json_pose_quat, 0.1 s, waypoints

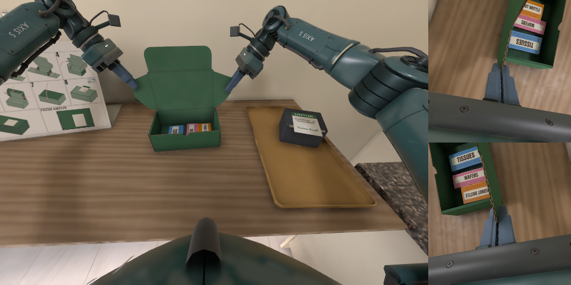R 614 -77 1046, 0 57 -82, 100 1 0, 1. L 596 227 1072, 5 -51 -86, -100 -8 -1, 1. Base. Camera 112 -4 1260, 73 -3 -68, -5 -100 0
{"right": {"position": [0.614, -0.077, 1.046], "rotation": [0.213, -0.669, -0.680, -0.213], "gripper": 0.001}, "left": {"position": [0.596, 0.227, 1.072], "rotation": [0.176, 0.708, -0.654, 0.199], "gripper": 0.001}, "base": [0.000, 0.000, 0.000]}

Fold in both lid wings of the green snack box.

{"right": {"position": [0.606, -0.077, 1.045], "rotation": [0.190, -0.715, -0.631, -0.234], "gripper": 0.000}, "left": {"position": [0.588, 0.225, 1.069], "rotation": [0.158, 0.754, -0.600, 0.214], "gripper": 0.000}, "base": [0.001, -0.001, 0.000]}
